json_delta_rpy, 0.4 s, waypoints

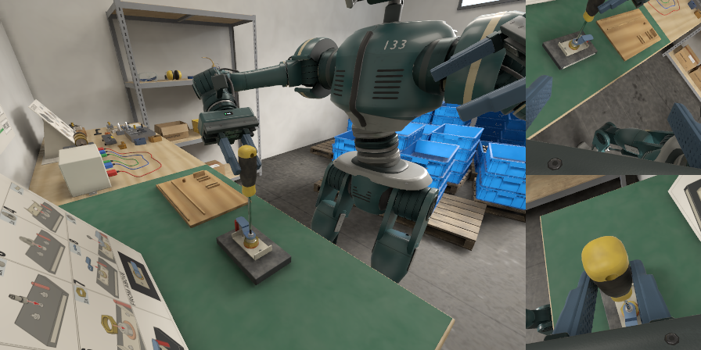R 482 -12 217, 12 75 -65, 99 -15 1, 33. L 283 230 350, 34 -77 -55, -75 -57 34, 110. Base. Camera 716 337 388, -56 -72 -42, -78 63 -3

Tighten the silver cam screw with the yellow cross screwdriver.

{"right": {"position": {"x": -0.8, "y": -1.0, "z": -8.8}, "rotation": {"roll": -0.9, "pitch": 0.7, "yaw": -17.1}, "grip": 0.00}, "left": {"position": {"x": 1.2, "y": 0.0, "z": -0.1}, "rotation": {"roll": 0.0, "pitch": 0.1, "yaw": 0.0}}, "base": {"forward": 0.2, "left": 0.3, "turn_left": 0.0}}
